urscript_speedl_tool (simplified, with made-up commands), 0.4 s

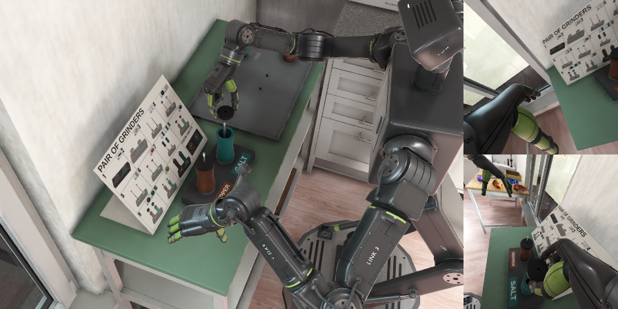R -21 1064 1001, 20 93 -32, -85 1 -53, 29, tips 15 16 124, 16 75 126, 7 45 63, -10 43 56, -22 42 51. L -77 1060 599, 0 100 0, 97 0 -23, 96, tips 15 12 123, 21 -106 124, 4 -106 125, -13 -107 122, -28 -104 102. Base. Camera 2085, 0 78 62, 100 0 0

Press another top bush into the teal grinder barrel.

right: speedl(in_tool([0.001, 0.017, 0.026, 0.00, 0.00, -0.01]), a=5)
right: rq_move(219)
right: set_thumb([0.000, 0.000, 0.000])
right: set_index([0.000, 0.000, 0.000])
right: set_middle([0.000, 0.000, 0.000])
right: set_ring([0.000, 0.000, 0.000])
right: set_little([0.000, 0.000, 0.000])
left: speedl(in_tool([0.000, 0.000, 0.000, 0.00, 0.00, 0.00]), a=5)
left: rq_move(0)
left: set_thumb([0.000, 0.000, 0.000])
left: set_index([0.000, 0.000, 0.000])
left: set_middle([0.000, 0.000, 0.000])
left: set_ring([0.000, 0.000, 0.000])
left: set_little([0.000, 0.000, 0.000])
set_base([0.000, 0.000, 0.000])
